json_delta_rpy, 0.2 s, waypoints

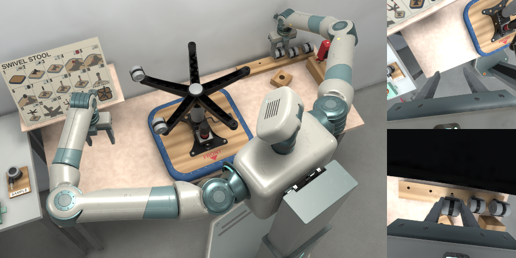R 645 -594 92, 7 -1 -100, -28 -96 -1, 48. L 545 412 408, 0 0 -100, -52 -86 0, 74. Base. Camera -286 512 1784, 42 -26 -87, -58 -82 -4

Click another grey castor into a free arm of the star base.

{"right": {"position": {"x": -8.3, "y": 12.4, "z": 36.4}, "rotation": {"roll": 0.0, "pitch": 0.0, "yaw": -2.4}, "grip": 0.30}, "left": {"position": {"x": 0.0, "y": 0.3, "z": -0.1}}, "base": {"forward": -0.1, "left": 0.0, "turn_left": 0.0}}
